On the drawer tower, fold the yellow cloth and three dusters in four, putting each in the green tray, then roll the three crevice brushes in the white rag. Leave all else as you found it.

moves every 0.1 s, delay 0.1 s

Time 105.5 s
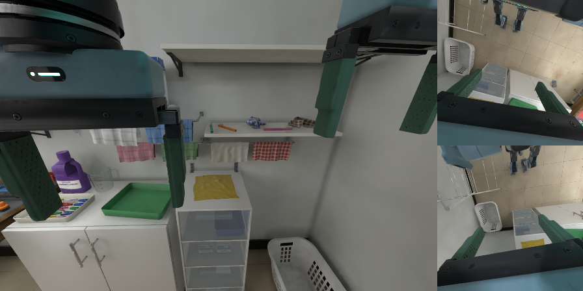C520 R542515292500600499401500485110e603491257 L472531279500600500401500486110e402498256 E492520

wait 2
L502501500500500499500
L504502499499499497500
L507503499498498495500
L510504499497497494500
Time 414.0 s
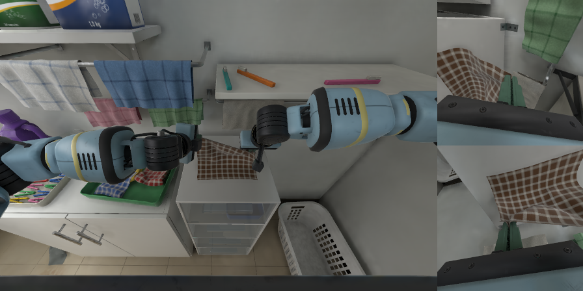C543 R527598345499585552400500498003e599532294 L479588351523550583514413548002e391557290 E500543

L500501501
hold
hold
R501500500
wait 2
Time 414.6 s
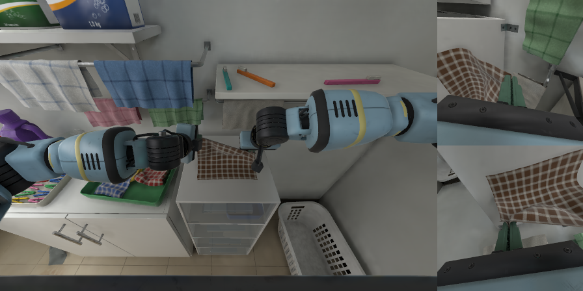C543 R527599346499585552400500499003e598532294 L479589351523550583514413548002e391557290 E500543

hold
R500502502501500500500 L499502504
R499504504 L499504507
R499507506502500499500 L499507510500499500500
R499508507503500499500 L499509512
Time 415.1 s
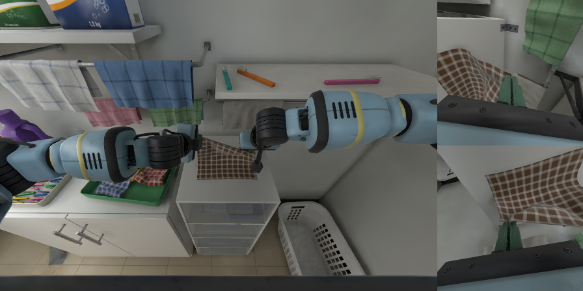C543 R527599346499585553400500499003e598533294 L479590353523550583514413548002e391558290 E500543

R499510508503500500500 L499511513500498500500
R499512509503500500500 L498512512
R499513509503500500500 L498513511
R499513508503500500500 L498514510500499500500
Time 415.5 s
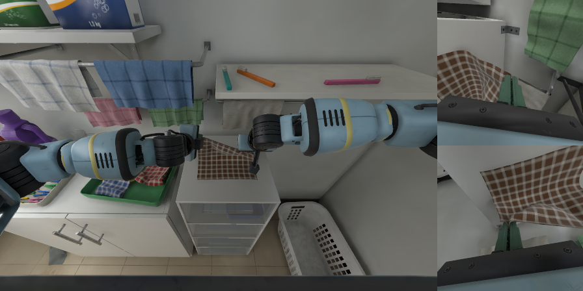C543 R526603350499583556400500499003e597536296 L479594358521550584512413549002e393560291 E500543

R500514508 L498514509500497500500
R500514509502500499500e495506503 L498516507501497500500
R500514507e495505503 L498516505501497500500
R500514504e497506502 L498516502500497500500
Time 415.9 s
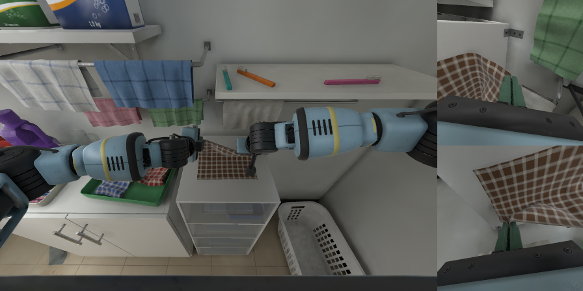C543 R525609353500581559400500499003e595540297 L478601362519550585511413549002e395564291 E500543

R500512499 L498513496
R501509496 L499511490500498500500
R501509492 L499511485500497500500
R501508491499500500500 L499510484e500505499
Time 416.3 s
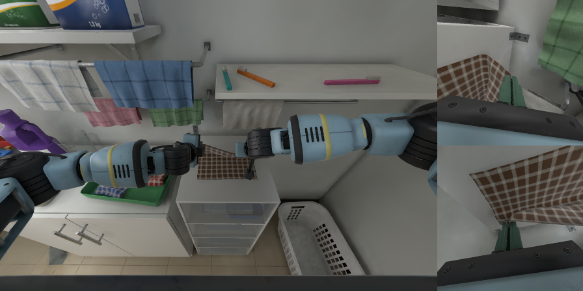C543 R525614354500580560400500499003e594542298 L478607360516550585509413549002e396568291 E500543

R501508491 L499510484500498501500
R500508491499499500500 L498511485500498501500
R500507491 L499511486500498500500
R500507492499500500500 L499511486500498500500
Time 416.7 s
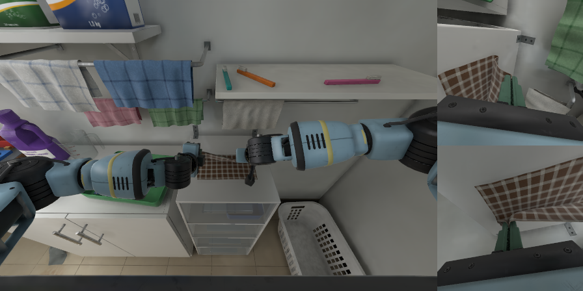C543 R525617350500581559400500499003e595544298 L477611353513550586508413549002e396571290 E500543

R500508492 L499512486
R500508492499500500500 L500512487500499500500
R500508492499500500500 L500513488500498500500
R500508493499500500500e499501501 L500513489
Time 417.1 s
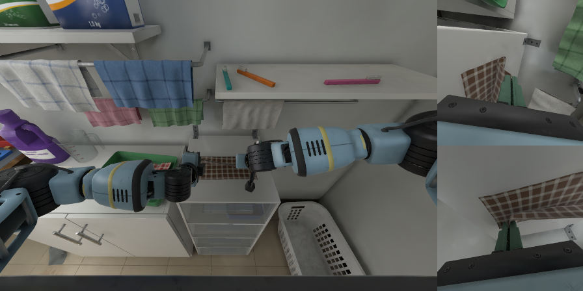C543 R525621346499582558400500499003e595546297 L477616347512550586507413549002e395575288 E500543

R500508493499500500500 L499513490500499500500
R499507494499500500500 L499513491
R500506495499500500500 L500510493
R500505497 L500508495e502501500
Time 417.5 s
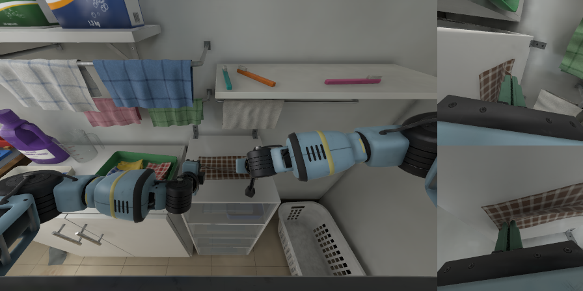C543 R526624343500582557400500499003e595547297 L477621343510550586506413549002e396579287 E500543

Le502499501
R500501499
hold
L500500500
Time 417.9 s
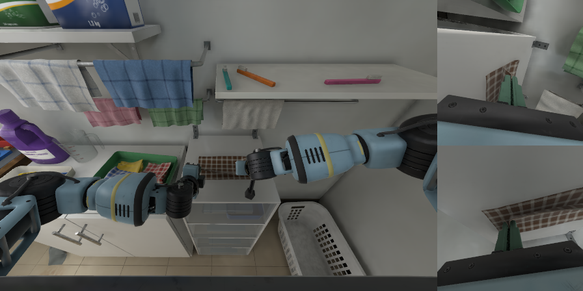C543 R525625342500583556400500499003e595548298 L477623342510550586506413549002e396579287 E500543

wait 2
R500501500 L500502498500499500500
R500502499 L500504497
R499505498 L501506495
R499506498 L500507495
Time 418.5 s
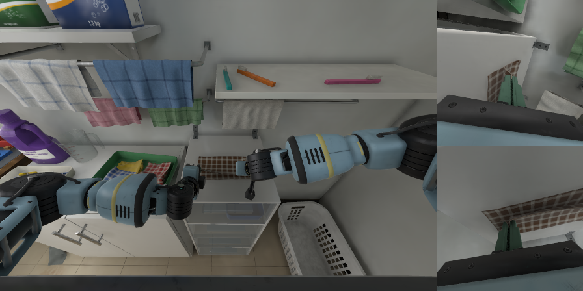C543 R526626342500583556400500499003e595548298 L477624341509550586505413549002e396580287 E500543

R499507498499500500500 L500508495
R499507498 L500508497
R500506499 L500507498
R500504499 L500505498
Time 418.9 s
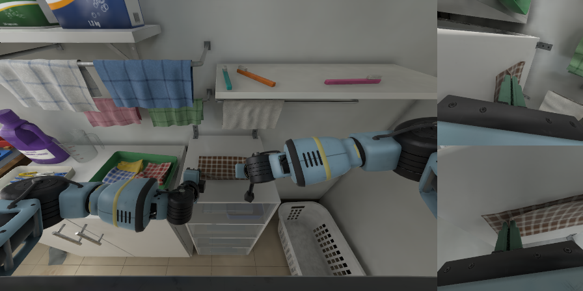C543 R525628341500583556400500499003e594550298 L477627339509550586505413549002e397582286 E500543

L500503499
hold
R500500500
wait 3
R500501500
hold
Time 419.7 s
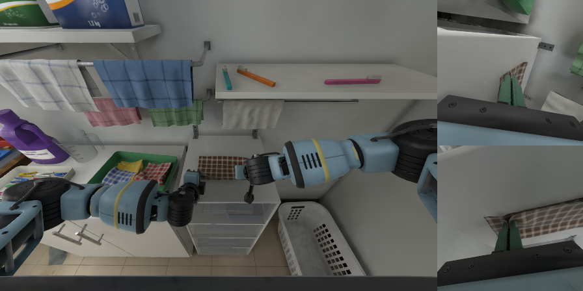C543 R525629341500583556400500499003e594551298 L477628339509550586505413550002e397583285 E500543

hold
hold
R500501500500500500510
R501501500500500500506
R502500500500500500509
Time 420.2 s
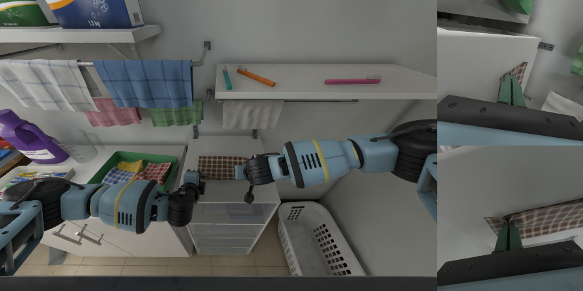C543 R525630341500583556400500499004e594551298 L477628339509550586505413549002e397583286 E500543

R503500500
R503500500500500500505
R503500500
R503500500500500500505
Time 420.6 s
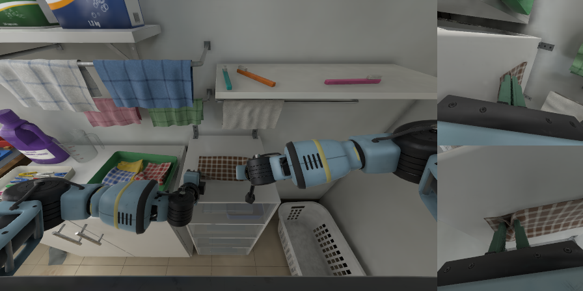C543 R526630341500583556400500499018e595551297 L477628339509550586505413549002e397583285 E500543

R503500500
R503501500500500500505
R503501500
R503501500500500500505
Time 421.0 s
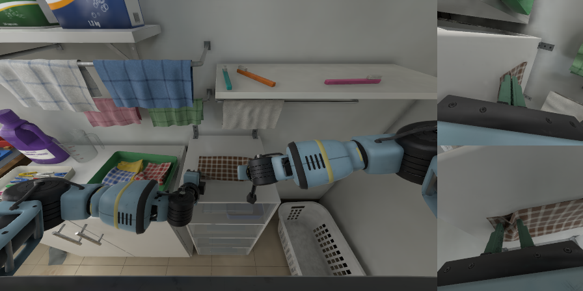C543 R528630341500583556400500499028e596551297 L477628339509550586505413549002e397583285 E500543

R503501500
R503501500500500500505
R503501500
R503501500
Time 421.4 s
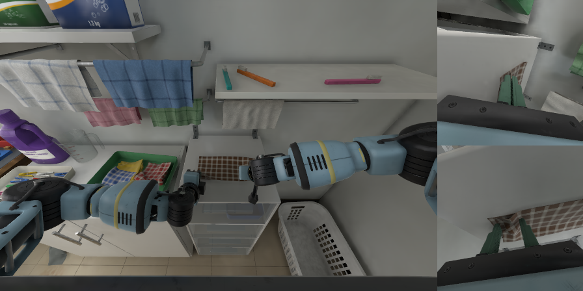C543 R529630341500583556400500499038e597551296 L477628339509550586505413549002e397583286 E500543

hold
hold
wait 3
L500498501500500500511
R500501501 L500496501
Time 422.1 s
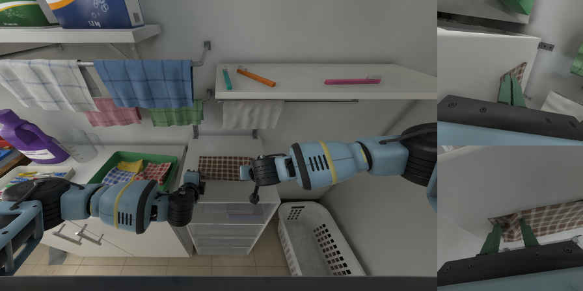C543 R530630341500583556400500499038e598551296 L477628339509550586505413549002e397583286 E500543

hold
hold
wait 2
L498499497
L497499492500500500503
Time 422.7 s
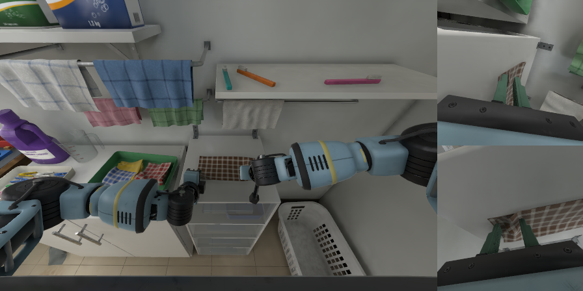C543 R529630341500583556400500499038e598551296 L477627339509550586505413549013e397582286 E500543

L495499487
R500500500 L494497485499500500507
R501498500501499500500 L494494486499499499500
R501496500502498499497 L496491490498496498505e497497499
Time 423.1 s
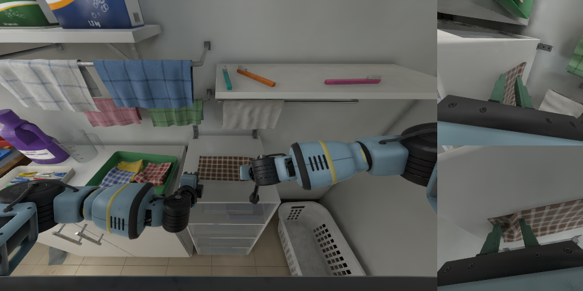C543 R530630341500583556400500499038e598551296 L475626334510550586505414550020e394583284 E500543

R502492499503497498500 L499490493497493495500e502497502
R503488498505496497500 L501489497496491493505
R506486497505496497500 L502490499496491492500
R507484497505496497500 L502489500496490493504
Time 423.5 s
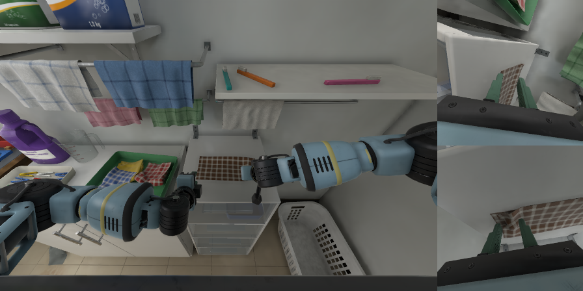C543 R530627341499580560400503495035e599550295 L474622331505553584495416553030e395582284 E500543

R509484497506496497500 L502489500495490493500
R509485497506496496500 L503490500495490492505
R509487497505495495500 L503491500496490492500
R509488498505494494500e507490495 L503492500496490492504
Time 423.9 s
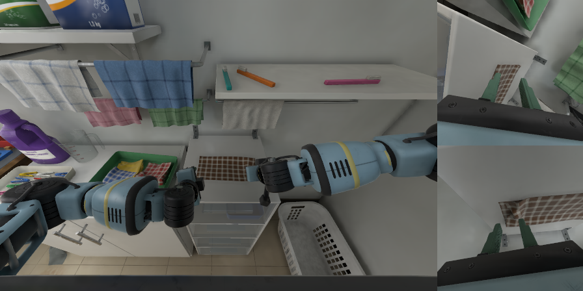C543 R534621339499575566401508489035e604547293 L475618331500558581477421557039e398583286 E500543

R511489498506494494500e509490494 L503492501495490492500
R512490498506495494500e509492494 L504492501495490493504
R513491498506495494500 L505492502496491493500
R514490499506494494500 L505492503496490492504
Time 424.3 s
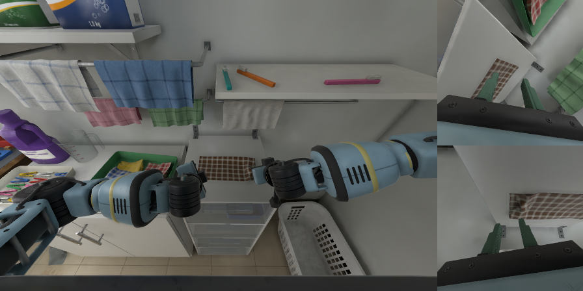C543 R539616338499569572403518482035e608543290 L476614331495564576460429557047e402585287 E500543

R515490498506494494500 L506493503496490492500
R516491498506494493500e516501487 L506493503496490492504
R517492498506494493500e520506484 L507493504495490492500
R518492498506494494500e521510481 L507494504495490493503
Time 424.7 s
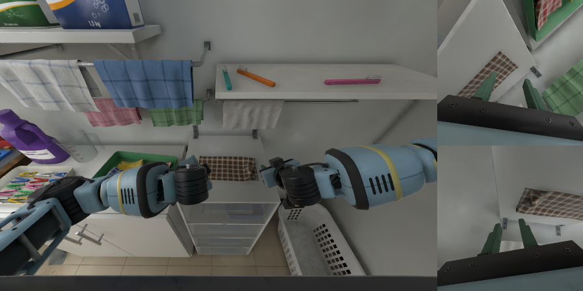C543 R545612338499562578407529475035e614542286 L479611332492569572444438554055e407586289 E500543

R518493498506494494500e521508480 L507496504496491493500
R517494499506495495500e520508480 L507496504497492493500
R513495499504496496500e515508483 L505497504497494495500
R510497500503497497500e511507487 L504498503498495497500
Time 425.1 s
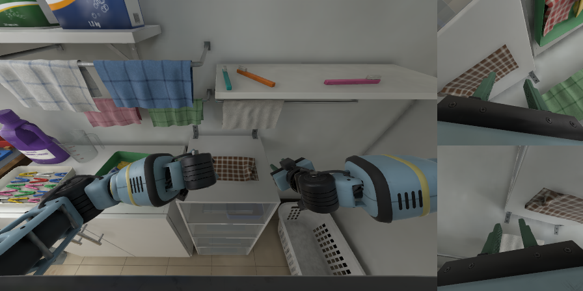C543 R552608337497555583413539471035e623545278 L481609334491575566430448549058e413588290 E500543

R505498500502498498500e506503493 L502498502499497498500
R502500500 L500500500499499499503
hold
L500500500
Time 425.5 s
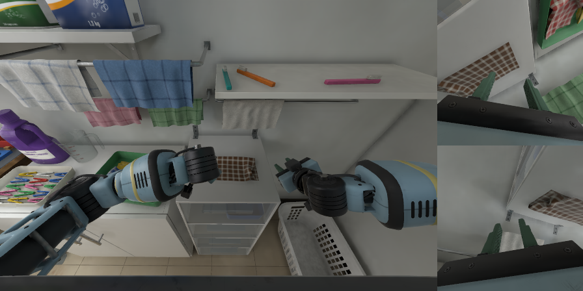C543 R555607337496553585415543469035e626547274 L482608335490577563426452547061e415588291 E500543

hold
hold
hold
L501500501500499499500
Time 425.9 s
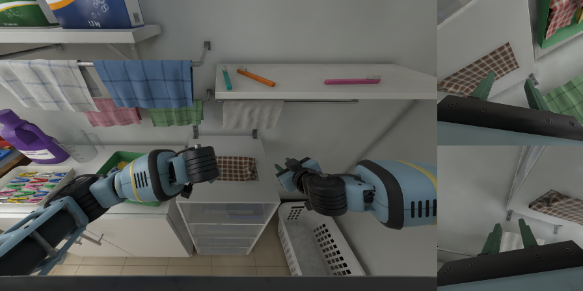C543 R555607337496553585415543469035e626547274 L483608335490577563426452547061e415588291 E500543

L502500501499497497503
L504501502498494495500
L505501502497492494504
L507501503496492493500
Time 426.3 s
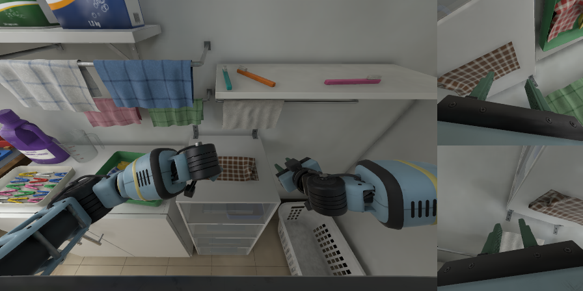C543 R555607337496553585415543469035e626547274 L484608336490579561421457543068e416589291 E500543

L508502505496491493503
L510503506496491492500
L511503506496491492503
L511503507496491493500
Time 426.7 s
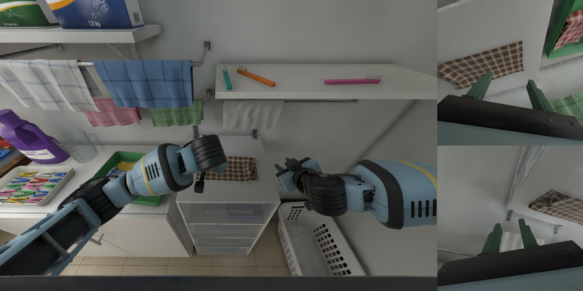C543 R555607337496553585415542469035e626547274 L487609338492583555412468535074e421591291 E500543

L512504507496490493503
L512505507496490492500
L513505508496491492500e513500501
L515506509496491492500
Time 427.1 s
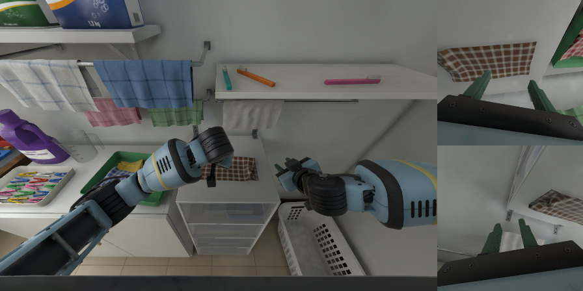C543 R555607337496553585415542469035e626547274 L492611341494587549405480523077e428592291 E500543

L516508511497491493500
L519513512496491493500
L521516513496492493503
L518518512497492493500
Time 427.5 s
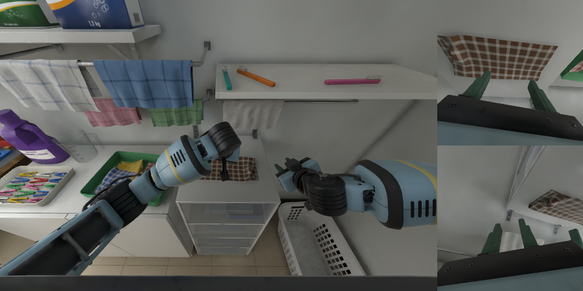C543 R555607337496553585415543469035e626547274 L500616346497590542401492510077e436592291 E500543

L514520511498492493500
L509522508
L505522505
L502518503500500500500
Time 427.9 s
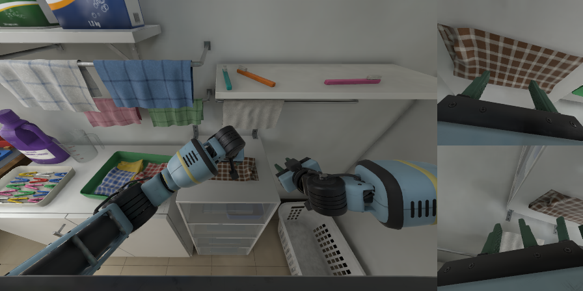C543 R555607337496553585415542469035e626547274 L505625350500592540400499502080e442594289 E500543

L501514501
L501508500
L500503500
hold
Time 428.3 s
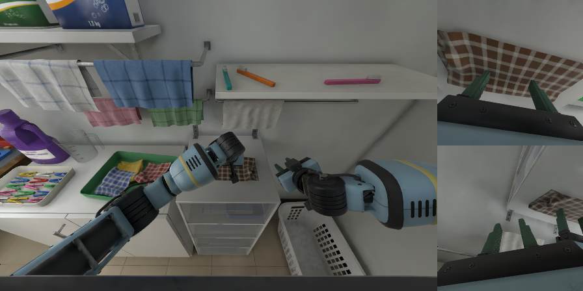C543 R555607337496553585415542469035e626547274 L506630351500592540400499502080e443596288 E500543

hold
L500501500
L500502500
L500503500
L500503500
L500504500
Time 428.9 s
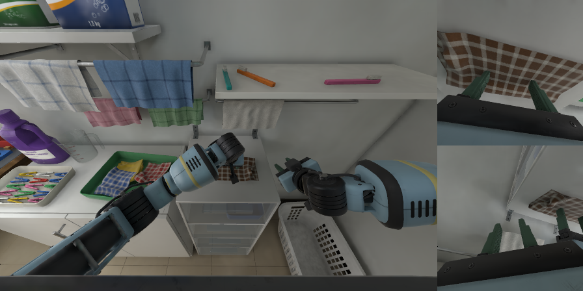C543 R555607337496553585415542469035e626547274 L506630351500592540400499502080e443597288 E500543

hold
L500504500
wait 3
L500504500499500500491
L500503500
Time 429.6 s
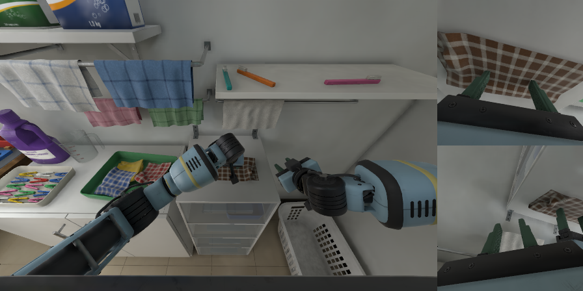C543 R555607337496553585415543469035e626547274 L506631351500592540400500502080e443597288 E500543

hold
L500503500500500500503
L499503500500500500495
hold
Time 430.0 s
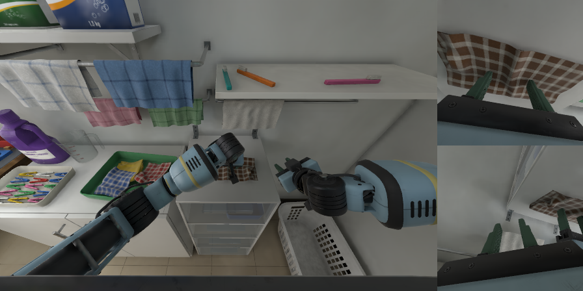C543 R555607337496553585415542469035e626547274 L506630351501592540400500502073e443597288 E500543

hold
L500504500
L500504500499500500494
hold
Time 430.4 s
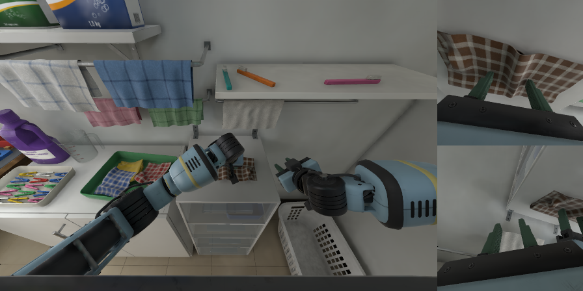C543 R555607337496553585415543469035e626547274 L506631351501592540400500502066e443597288 E500543

L500503500
hold
L500503500500500500493
hold
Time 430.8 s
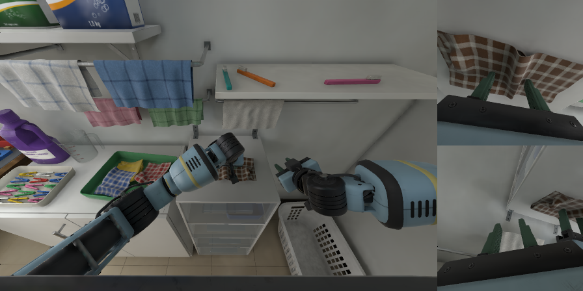C543 R555607337496553585415542469035e626547274 L506630351501592540400500502055e443597288 E500543

hold
L499504500
L499504500499500500494
hold
L500503500
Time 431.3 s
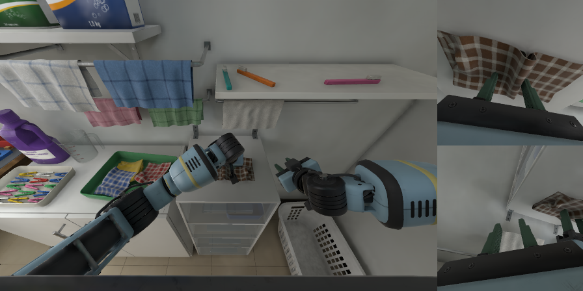C543 R555607337496553585415543469035e626547274 L506631351501592540400500502048e443597288 E500543

hold
L500503500500500501494
hold
hold
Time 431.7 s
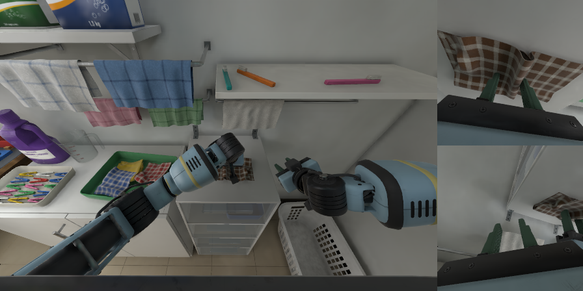C543 R555607337496553585415543469035e626547274 L506630351500592540400499502043e443597288 E500543

hold
L500504500500500500493
hold
L499504500499500500500
hold
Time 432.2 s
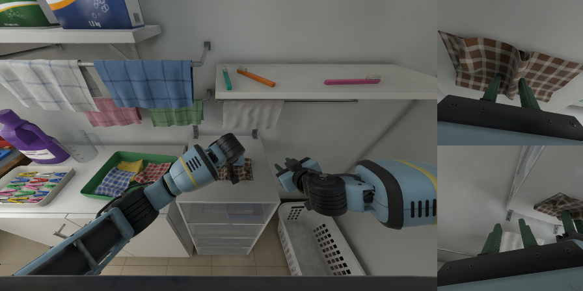C543 R555607337496553585415543469035e626547274 L506631351500592540400500502036e443597288 E500543

L499503500499500500494
hold
L500504500
hold
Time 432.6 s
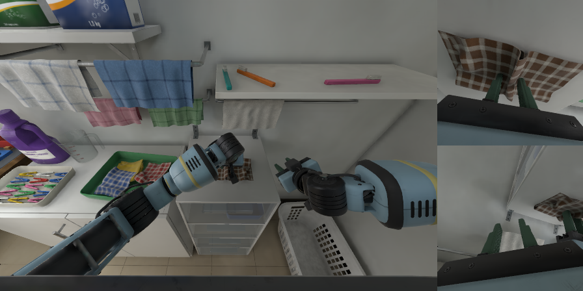C543 R555607337496553585415543469035e626547274 L506630351501592540400500502031e443597288 E500543

L500503500500500500493
hold
L500504500
hold
L500504500499500500493
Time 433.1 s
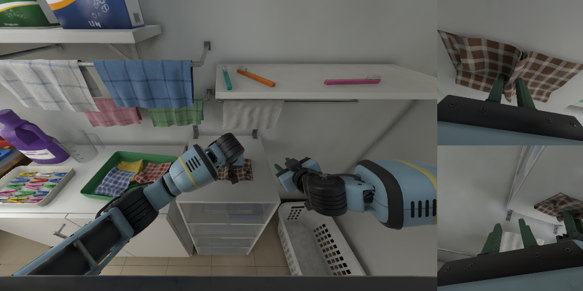C543 R555607337496553585415543469035e626547274 L506631351501592540400500502025e443597288 E500543

hold
hold
L500503500
L500503500500500500493
hold
